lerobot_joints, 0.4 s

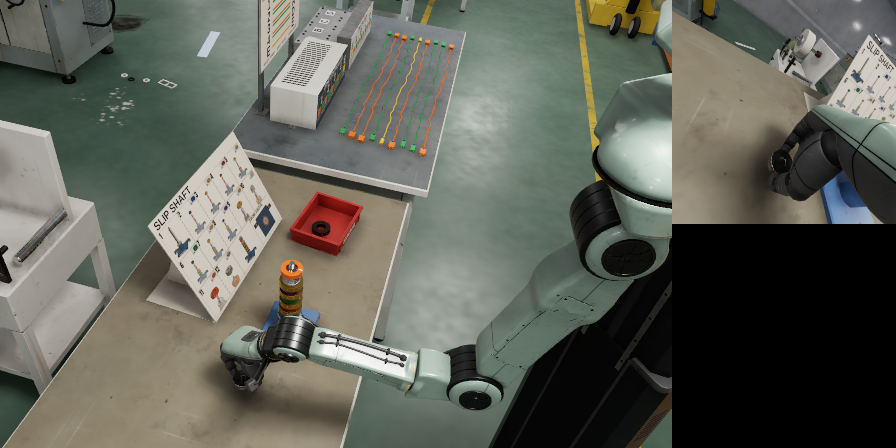R joints 33 10 91 -20 -70 34, 526 -354 842, 0 0 -100, 41 -91 0, 21, tips 19 27 148, 20 82 150, 8 52 84, -13 49 74. Torso joints 722. Base. Camera 751 375 1967, -37 -65 -66, -90 43 8
{"j1.pos": 33.4, "j2.pos": 10.4, "j3.pos": 90.7, "j4.pos": -20.2, "j5.pos": -69.8, "j6.pos": 34.2, "grip.pos": 18, "thumb_x.pos": 19.3, "thumb_y.pos": 27.2, "thumb_z.pos": 148.3, "index_x.pos": 20.3, "index_y.pos": 81.7, "index_z.pos": 149.8, "middle_x.pos": 8.5, "middle_y.pos": 52.1, "middle_z.pos": 83.8, "ring_x.pos": -13.4, "ring_y.pos": 48.6, "ring_z.pos": 74.4, "t1.pos": 721.9, "forward.pos": 0.0, "left.pos": 0.0, "turn_left.pos": 0.0}

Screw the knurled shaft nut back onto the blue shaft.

{"j1.pos": 39.7, "j2.pos": 11.3, "j3.pos": 105.2, "j4.pos": -10.6, "j5.pos": -81.1, "j6.pos": 16.1, "grip.pos": 5, "thumb_x.pos": 20.5, "thumb_y.pos": 42.1, "thumb_z.pos": 145.2, "index_x.pos": 22.2, "index_y.pos": 67.5, "index_z.pos": 146.7, "middle_x.pos": 8.5, "middle_y.pos": 51.9, "middle_z.pos": 78.5, "ring_x.pos": -13.4, "ring_y.pos": 49.6, "ring_z.pos": 70.2, "t1.pos": 722.0, "forward.pos": -0.2, "left.pos": 0.0, "turn_left.pos": 0.0}
